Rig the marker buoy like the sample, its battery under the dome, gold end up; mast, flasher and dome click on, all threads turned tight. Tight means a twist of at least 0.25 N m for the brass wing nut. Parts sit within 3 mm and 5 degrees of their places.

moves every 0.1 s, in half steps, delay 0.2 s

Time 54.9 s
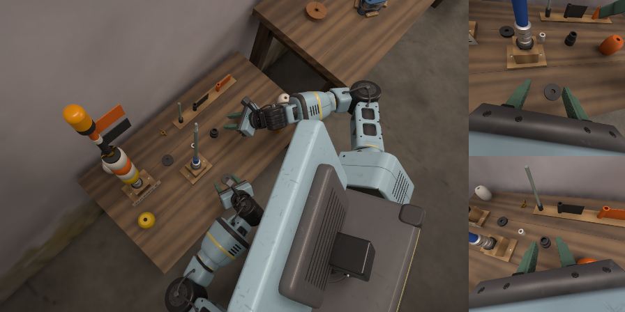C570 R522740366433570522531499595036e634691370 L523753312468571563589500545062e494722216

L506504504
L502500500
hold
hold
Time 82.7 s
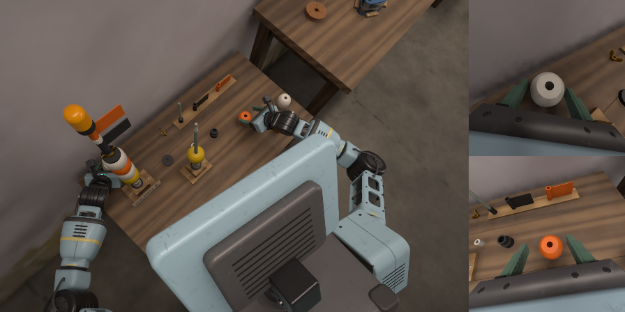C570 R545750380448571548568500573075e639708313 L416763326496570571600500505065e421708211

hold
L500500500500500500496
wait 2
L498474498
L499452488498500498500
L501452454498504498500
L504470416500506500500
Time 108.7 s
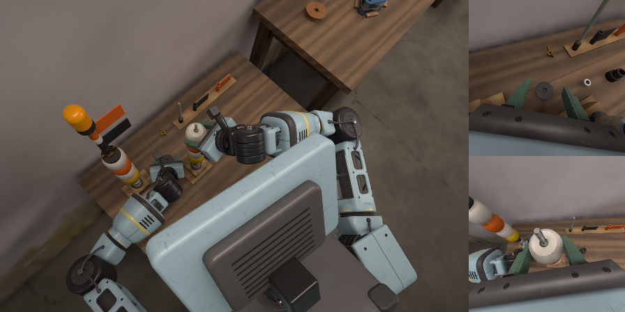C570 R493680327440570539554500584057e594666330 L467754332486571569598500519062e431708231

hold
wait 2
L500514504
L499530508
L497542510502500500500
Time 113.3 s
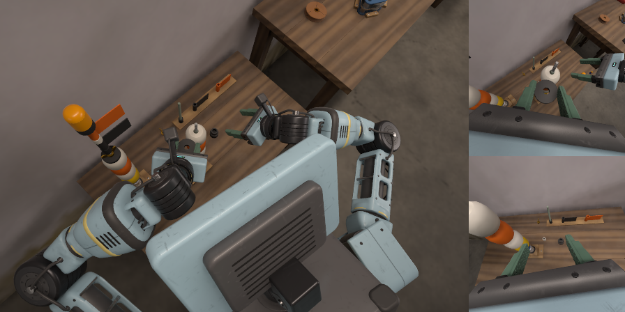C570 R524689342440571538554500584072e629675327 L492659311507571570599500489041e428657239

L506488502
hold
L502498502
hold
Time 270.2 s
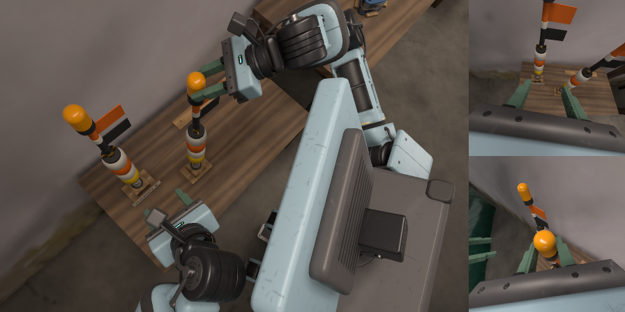C570 R493618325419557490488501599034e582629377 L482640271457571556580500560060e473643184

R500510500
R500520500502498498500
R500522502502498496500
R500520502500500496500
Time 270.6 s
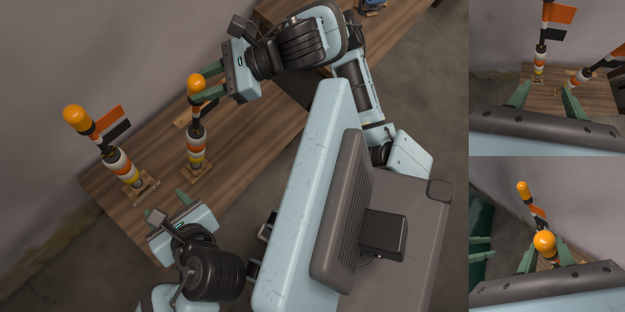C570 R493619325419557490488501599034e582630377 L482640271457571556580500560060e473643184

R498526500501500492500
R496532500
R496534502501500490500
hold
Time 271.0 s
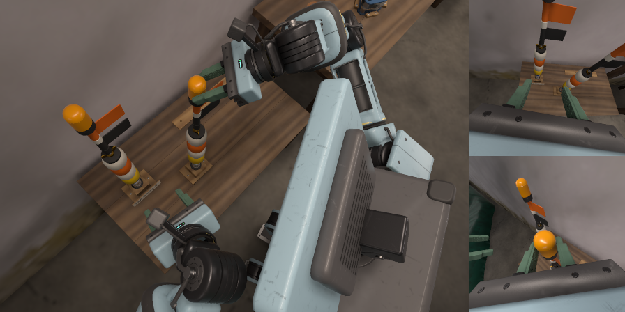C570 R493621325419558490487500599034e582631378 L482639271457571556580501560060e473643184

hold
R494532502
R494530502
R494524502503500492500
R496516502502500494500
R496508502500500496500
R498500500500500498500e502492498
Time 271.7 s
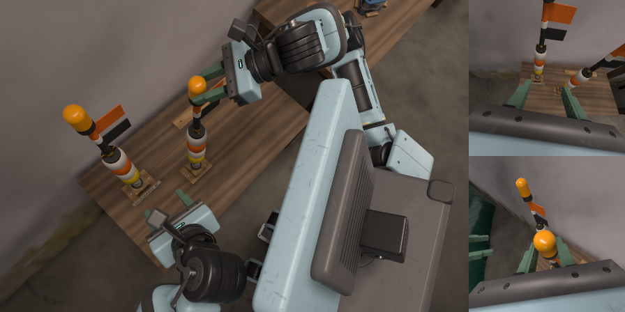C570 R494621325419557489487500599034e582631378 L482639271457571556580500560060e473643184

R498498500
R500496500
hold
R502494500502500500500
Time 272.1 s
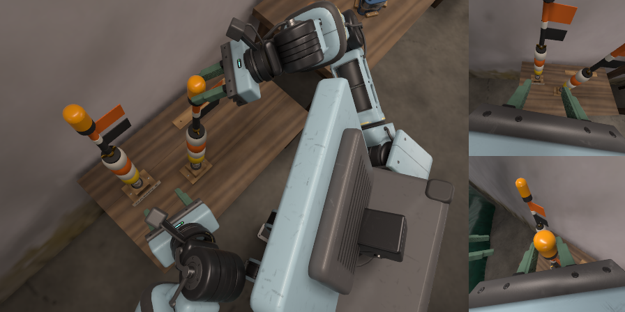C570 R493621326419558489487501599034e583630378 L481640271457571556580500560060e473643184

hold
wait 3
R502500500
R502502500502500500515
hold
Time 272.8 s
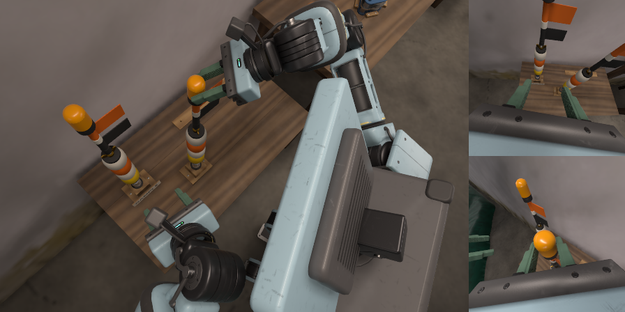C570 R493620325419558489487501599034e583630378 L481640271457571556580500560060e473643184

hold
hold
R502502500
R522498502
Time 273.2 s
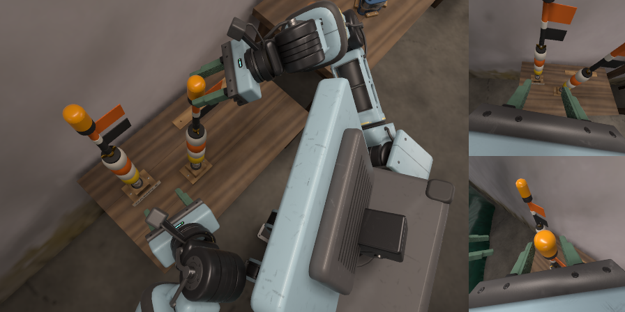C570 R493620326419557490487500599049e583630378 L482639271457571556580500560060e473643184

R546494505
R571492511
R589496518
R599500521
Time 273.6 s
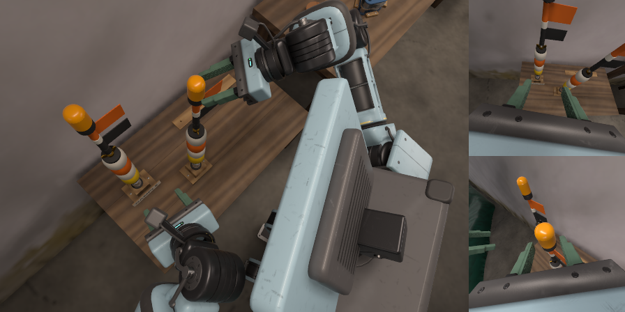C570 R500620326419558490487500599049e586630379 L481640271457571556580500560060e473643184

R599504523e591512519
R595506523e591516515
R587506520498500498500
R565506515
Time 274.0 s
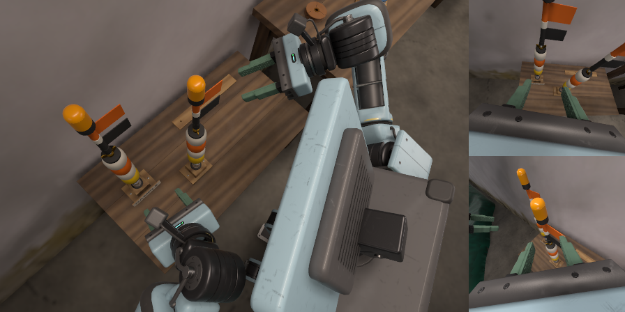C570 R521620331419557490487500599049e603633383 L482639271457571556580500560060e473643184

R543504509
R526502506
R514500505
hold
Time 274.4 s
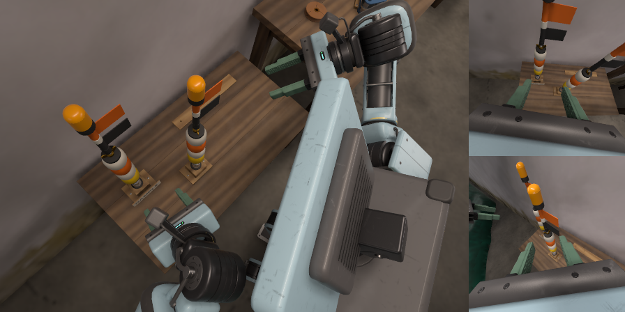C570 R533621333419558489487500599049e616637385 L482640271457571556580500560060e473643184

R502502500
hold
R500500500
hold
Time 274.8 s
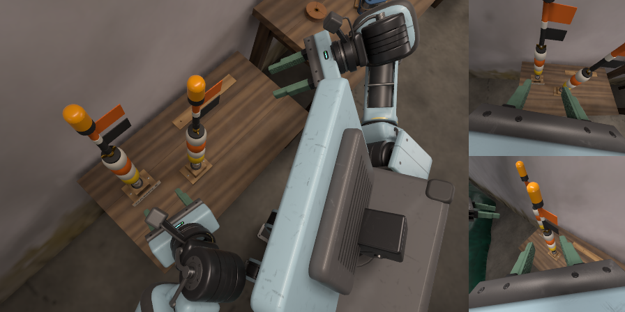C570 R535621334419558489487500599049e618637385 L482640271457571556580500560060e473643184

hold
hold
hold
hold
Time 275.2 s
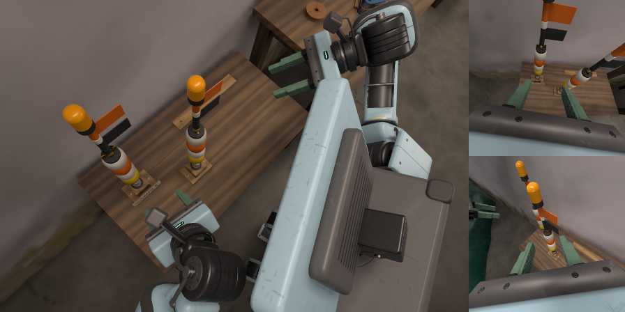C570 R535621334419558489487501599049e618637385 L482640271457571556580500560060e473643184

hold
hold
hold
hold
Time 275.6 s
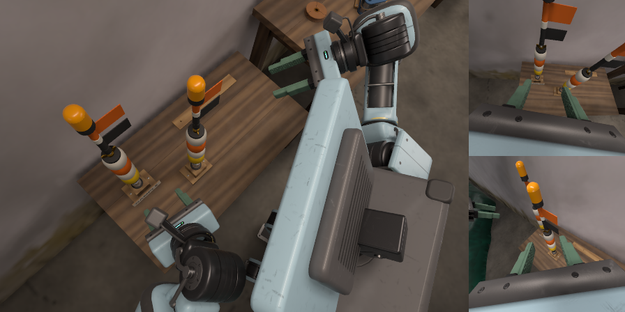C570 R535621334419558489487501599049e618637385 L482640271457571556580500560060e473643184

done
